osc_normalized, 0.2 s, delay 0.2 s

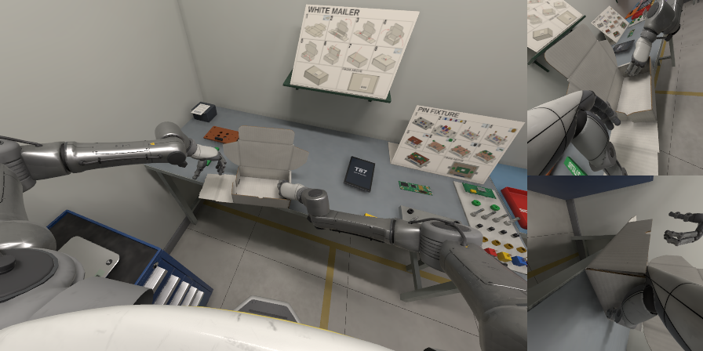R 650 -21 829, 76 -8 -64, 7 100 -5, 6, tips 18 46 134, 24 67 134, 6 68 134, -11 68 131. L 581 302 953, -5 7 -100, -64 77 9, 83, tips 7 22 128, 25 -77 135, 7 -78 135, -12 -78 132. Base. Head 10 50. Camera 128 15 1538, 63 11 -77, 17 -99 0

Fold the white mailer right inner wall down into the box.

[0.000, -0.001, 0.003, 0.000, 0.000, 0.000, 1.00, 0.000, 0.000, 0.000, 0.000, 0.000, 0.000, 0.000, 0.000, 0.000, 0.000, 0.000, 0.000, -0.001, 0.000, 0.003, 0.000, 0.000, 0.000, -0.62, 0.000, 0.000, 0.000, 0.000, 0.000, 0.000, 0.000, 0.000, 0.000, 0.000, 0.000, 0.000, 0.000, 0.000, 0.000, 0.000, 0.000]
